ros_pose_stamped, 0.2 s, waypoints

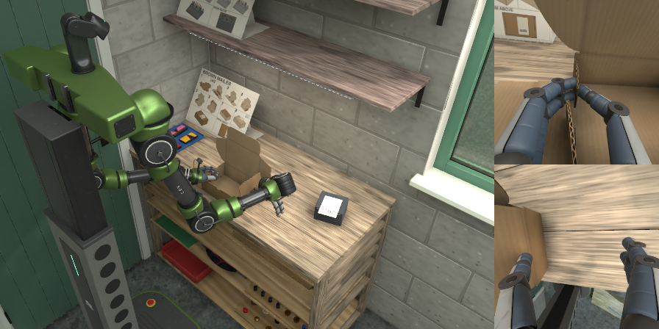R 556 -274 941, 21 22 -95, 5 -97 -22, 126, tips 0 -78 145, 12 74 146, -12 74 146. L 572 54 910, 92 -6 -38, -6 -100 2, 0, tips 0 7 144, 12 -7 145, -12 -7 146. Camera -544 -1165 2274, 58 53 -62, 67 -74 0
right_pose: {position: {x: 0.5562, y: -0.2738, z: 0.9415}, orientation: {x: -0.988, y: -0.012, z: -0.106, w: 0.112}}
right_gripper: {position: 0.1261}
right_thumb: {thumb_x: 0.0000, thumb_y: -0.0779, thumb_z: 0.1446}
right_index: {index_x: 0.0115, index_y: 0.0742, index_z: 0.1463}
right_middle: {middle_x: -0.0115, middle_y: 0.0742, middle_z: 0.1463}
left_pose: {position: {x: 0.5722, y: 0.0536, z: 0.9096}, orientation: {x: 0.831, y: -0.019, z: 0.556, w: 0.023}}
left_gripper: {position: 0.0000}
left_thumb: {thumb_x: 0.0000, thumb_y: 0.0067, thumb_z: 0.1444}
left_index: {index_x: 0.0115, index_y: -0.0068, index_z: 0.1446}
left_middle: {middle_x: -0.0115, middle_y: -0.0071, middle_z: 0.1463}

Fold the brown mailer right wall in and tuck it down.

right_pose: {position: {x: 0.5575, y: -0.2494, z: 0.9417}, orientation: {x: -0.983, y: -0.015, z: -0.106, w: 0.146}}
right_thumb: {thumb_x: 0.0000, thumb_y: -0.0769, thumb_z: 0.1446}
right_index: {index_x: 0.0115, index_y: 0.0741, index_z: 0.1461}
right_middle: {middle_x: -0.0115, middle_y: 0.0740, middle_z: 0.1462}
left_pose: {position: {x: 0.5716, y: 0.0532, z: 0.8999}, orientation: {x: 0.835, y: -0.023, z: 0.549, w: 0.021}}
left_thumb: {thumb_x: 0.0000, thumb_y: -0.0220, thumb_z: 0.1258}
left_index: {index_x: 0.0115, index_y: 0.0170, index_z: 0.1329}
left_middle: {middle_x: -0.0115, middle_y: 0.0167, middle_z: 0.1323}
